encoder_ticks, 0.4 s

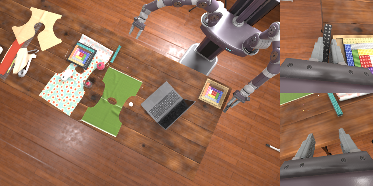R joints 62 50 39 46 -100 -49 -123, 475 -627 923, 83 2 -56, 3 -100 0, 62. L joints 34 5 73 84 132 37 18, 477 350 919, 78 -1 -63, -1 -100 0, 20. Torso joints 723. Base. Camera 988 -159 2226, -11 -9 -99, -61 80 -1
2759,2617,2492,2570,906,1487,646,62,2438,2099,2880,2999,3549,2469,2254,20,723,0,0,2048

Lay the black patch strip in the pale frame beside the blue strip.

2758,2614,2495,2572,908,1487,644,62,2439,2102,2879,2998,3547,2469,2256,0,723,15,-87,2122
